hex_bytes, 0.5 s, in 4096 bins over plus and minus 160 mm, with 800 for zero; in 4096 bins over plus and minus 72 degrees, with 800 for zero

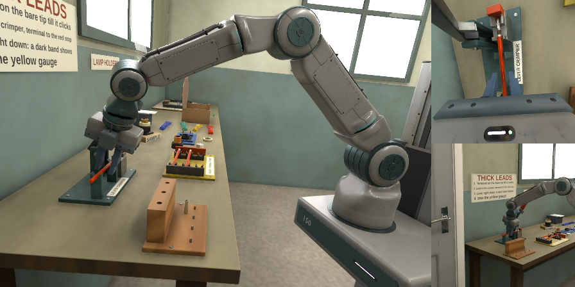R -239 243 605, -30 93 20, 95 30 1, 22. Base. Camera 312, 2 26 97, 100 -10 0

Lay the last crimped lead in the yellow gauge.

801802806800800800FFF800800800
